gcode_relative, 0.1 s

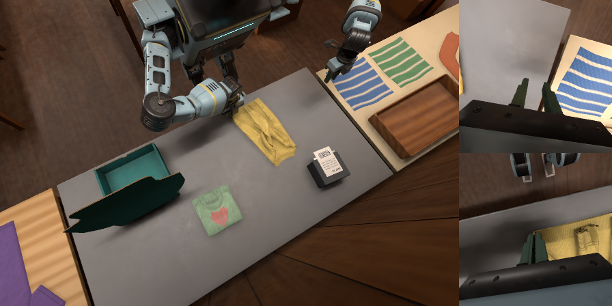R 333 -100 17, -1 2 -100, -2 100 2, 3. L 445 342 140, 0 0 -100, -1 100 0, 29. Base. Camera 783 -379 956, -28 18 -94, 49 87 2

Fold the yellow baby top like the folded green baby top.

T1 G91 G1 X0.3 Y1.0 Z2.1 A-1.0 B0.2 C0.0 S2.7
